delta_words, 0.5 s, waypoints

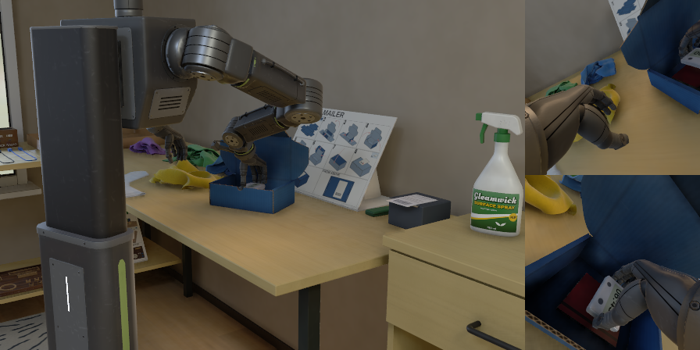R -39 419 1779, 0 100 0, 46 0 89, 64, tips 13 0 105, 17 77 105, 3 77 105, -10 77 102, -23 73 92. L -272 352 1867, 14 98 -10, -56 0 -83, 45, tips 13 -11 105, 18 -68 105, 3 -68 106, -10 -69 102, -23 -70 92. Base. Camera 478, 0 21 98, 100 0 0

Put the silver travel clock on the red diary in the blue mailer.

R down 28 tipaway 0 close 15t501536496i500479499m501488499r500495500l500501499 L right 0 tipaway 0 close 1t500499500i501500500m500500500r500500500l500499500 B500500500
